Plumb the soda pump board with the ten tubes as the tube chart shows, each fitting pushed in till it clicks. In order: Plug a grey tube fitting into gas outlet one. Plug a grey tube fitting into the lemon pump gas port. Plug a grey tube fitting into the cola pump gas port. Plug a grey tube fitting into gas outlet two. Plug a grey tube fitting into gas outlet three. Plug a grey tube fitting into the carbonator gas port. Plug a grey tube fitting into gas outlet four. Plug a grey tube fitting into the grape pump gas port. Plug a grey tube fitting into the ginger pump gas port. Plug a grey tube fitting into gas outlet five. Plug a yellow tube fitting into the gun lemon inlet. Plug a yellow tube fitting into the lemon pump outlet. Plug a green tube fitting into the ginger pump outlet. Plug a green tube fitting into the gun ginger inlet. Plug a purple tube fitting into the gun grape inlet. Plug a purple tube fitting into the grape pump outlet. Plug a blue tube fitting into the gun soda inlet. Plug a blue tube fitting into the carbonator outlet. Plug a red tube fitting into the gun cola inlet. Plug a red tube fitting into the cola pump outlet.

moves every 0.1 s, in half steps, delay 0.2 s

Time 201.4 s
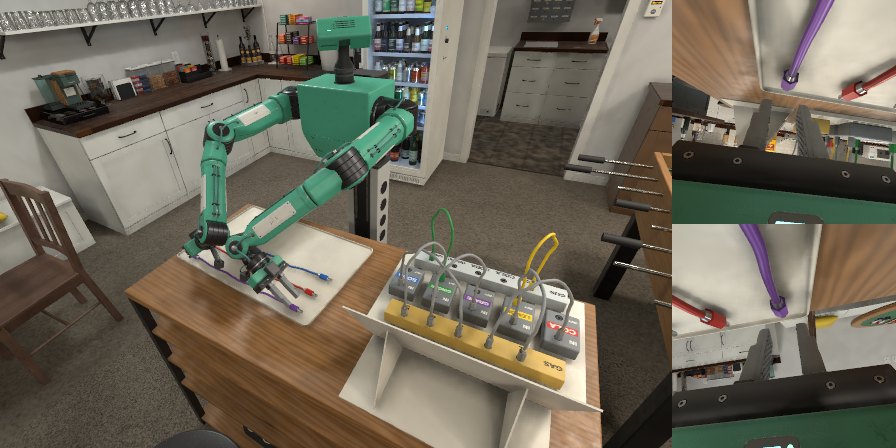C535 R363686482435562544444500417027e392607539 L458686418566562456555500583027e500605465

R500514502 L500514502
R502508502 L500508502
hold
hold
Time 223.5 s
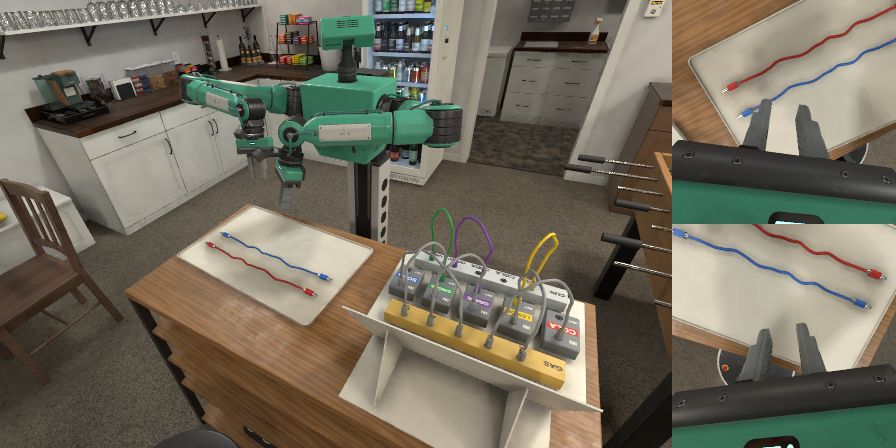C535 R426632507500598478400500500028e361575586 L454631459479598493468500595027e558575460

R466538518530474504500 L522538484506520472500
R466538516528474506500 L522540484504522472500
R464538514528476506500 L522538486504522470500
R464538514528476508500 L522536488502522470503
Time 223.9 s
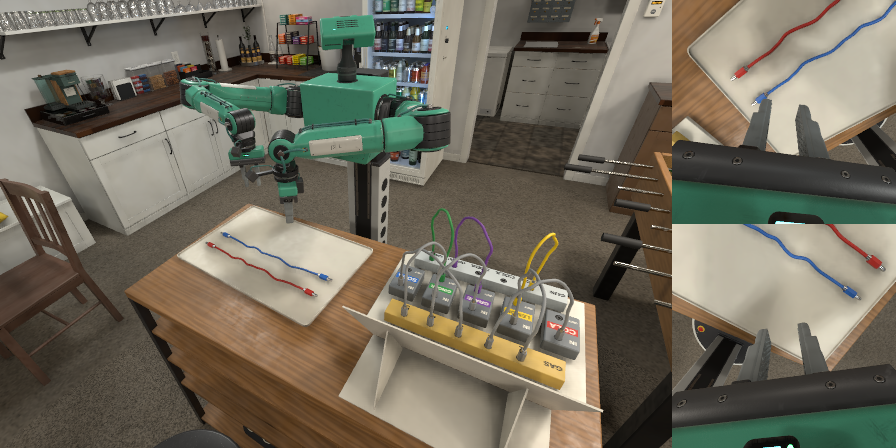C535 R419640510500600500402500481030e362578584 L458640454499600500484500599027e551578460

R462538514528476510500 L522538490500522472500
R462538512526474512500 L524538490500522472500e456506504
R462538508526476512500 L526538490498522470500
R462540508526476514500e518512464 L526538492498522470500
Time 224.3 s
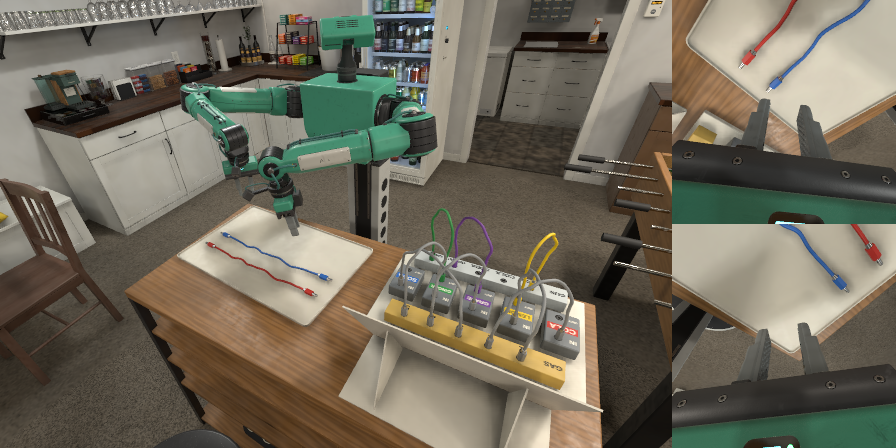C535 R411648512493598519407500464030e363582578 L463648451520598500500500600030e543580460

R460542506524476514500e522510460 L524540494496522472500
R460540504524474516500 L526542496496522472500
R460542504524474518500 L526542496494522472500
R460542502522474518500 L526542498492522472500
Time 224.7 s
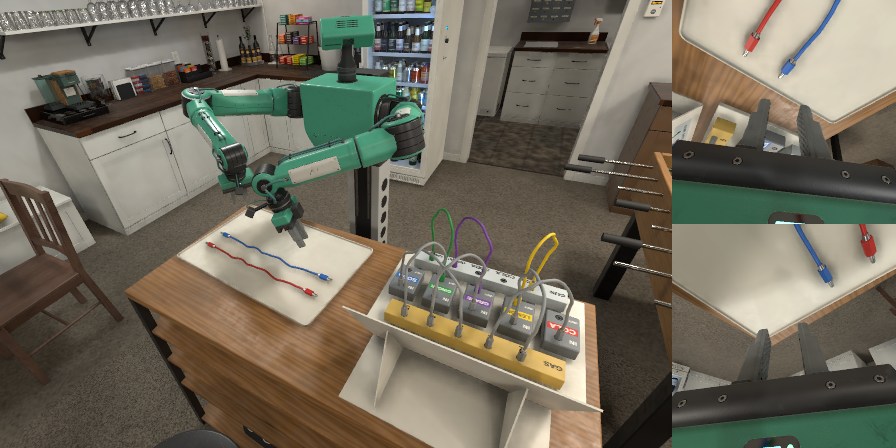C535 R402658514479591535415501448030e367584571 L468657449540591493517500599030e535582461

R460544500520476518500 L524544500492522472500
R460544498520476520500 L524544502492522472500
R462546498520474522500 L524546502490522472500
R464546496520474522500 L524548504488522472500
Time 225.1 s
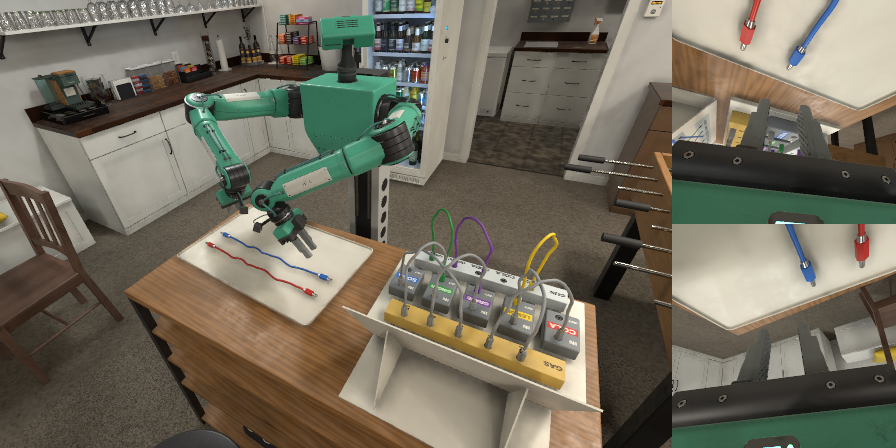C535 R393667514461581544426500433030e371588564 L473667448556581481533500595030e528587462

R468544494516478520500e532524460 L522544504488520476500e456522512
R472540494512480518500 L516540506490516480500
R478530494508484514500 L512530506492512486500
R486522496506490510500 L510522506494510490500
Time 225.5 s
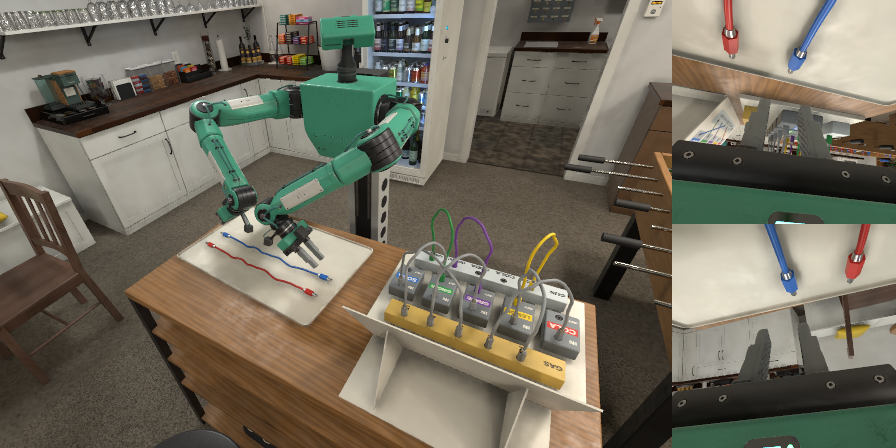C535 R385677512442567546439500421030e377593556 L477677448566567465547500588030e520591464

R494510498502496506500 L504510504
hold
R502498502500498500500 L502498502
hold
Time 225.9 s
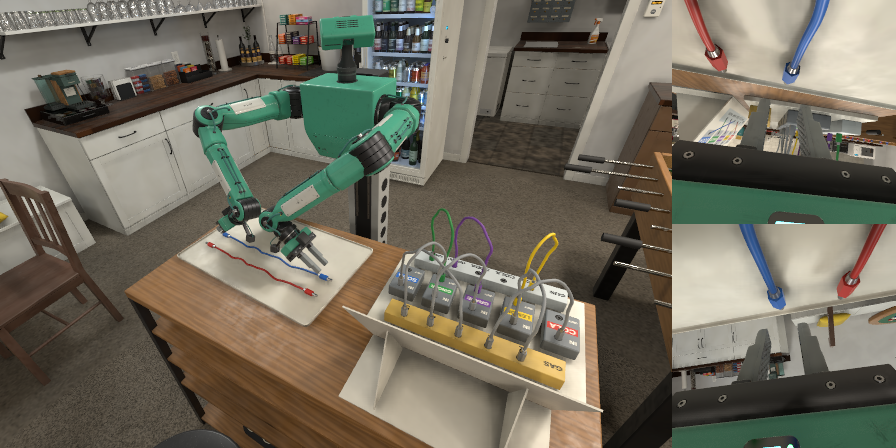C535 R383682511435562544444500417030e379595554 L478681449567562459552500586030e518593465

hold
R502508502 L504508502
R502518504500500500497 L504518500500502500497
R502528504 L506528500
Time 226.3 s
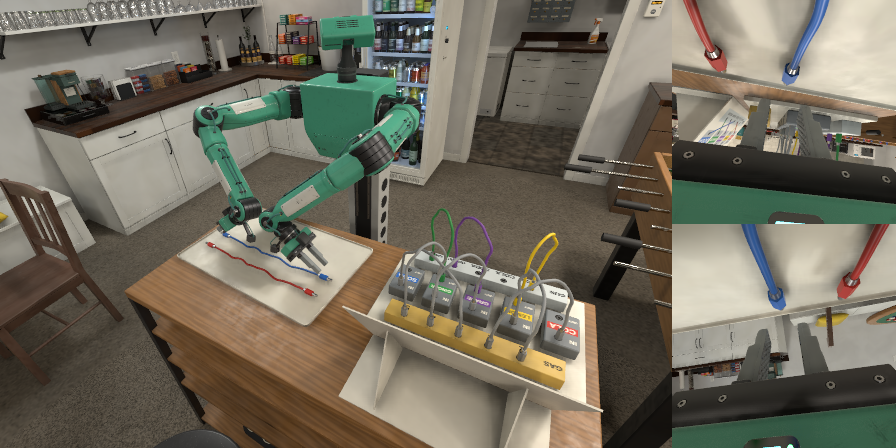C535 R383682511435562544444500417030e379596554 L479681449567562459552500586030e518594465

R502532504500498502500 L504532500500502500500
R502530502 L502530502
R502522502 L502524502
R502514502 L502514502
